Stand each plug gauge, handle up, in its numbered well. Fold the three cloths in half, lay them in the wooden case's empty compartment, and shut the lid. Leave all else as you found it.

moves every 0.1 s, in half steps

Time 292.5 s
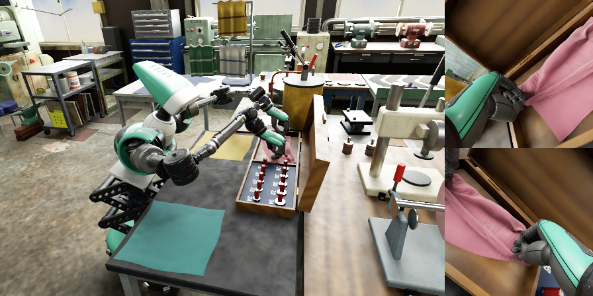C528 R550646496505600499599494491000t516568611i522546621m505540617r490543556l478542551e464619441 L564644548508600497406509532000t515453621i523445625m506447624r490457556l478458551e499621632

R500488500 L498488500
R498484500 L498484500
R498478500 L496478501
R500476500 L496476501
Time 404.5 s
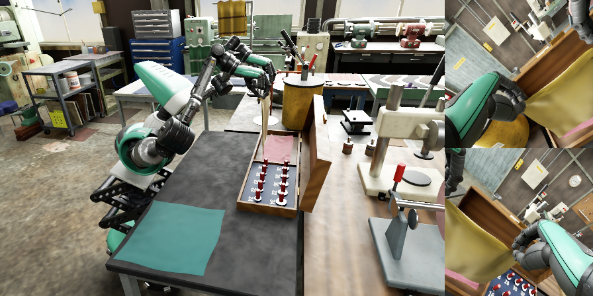C528 R534581500533594491593466486000t515544622i523556625m506555624r490543556l478542551e460596450 L546582547533594491413534537000t517456622i524443625m505446623r490457556l478459551e497603623

hold
hold
hold
hold
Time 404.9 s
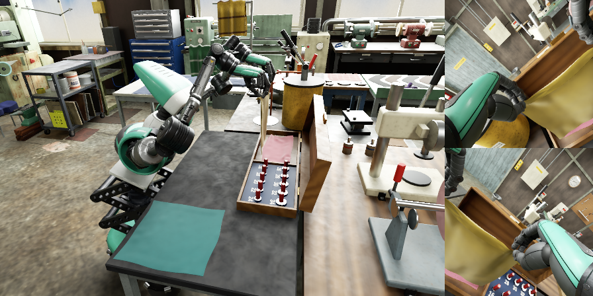C528 R534581501533594491593466486000t515544622i523556625m506555624r490543556l478542551e461596450 L545581548533594491413534537000t517456622i524443625m505446623r490457556l478459551e497603623

hold
hold
hold
hold
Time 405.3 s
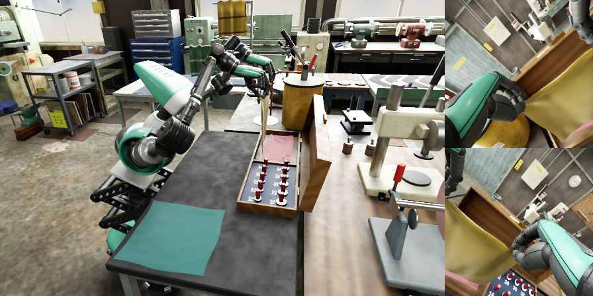C528 R534581501533594491593466486000t515544622i523556625m506555624r490543556l478542551e461596450 L545582548533594491413534537000t517456622i524443625m505446623r490457556l478459551e497603623

hold
hold
hold
hold
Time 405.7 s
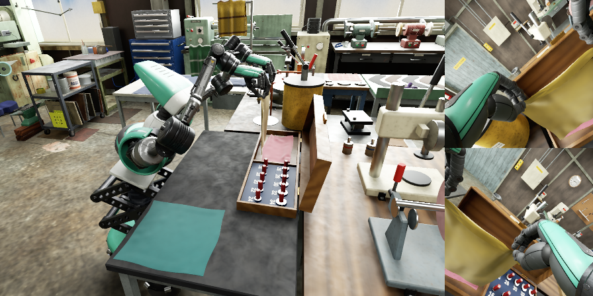C528 R534581501533594491593466486000t515544622i523556625m506555624r490543556l478542551e461596450 L546582548533594491413534537000t517456622i524443625m505446623r490457556l478459551e497603623

hold
hold
hold
hold
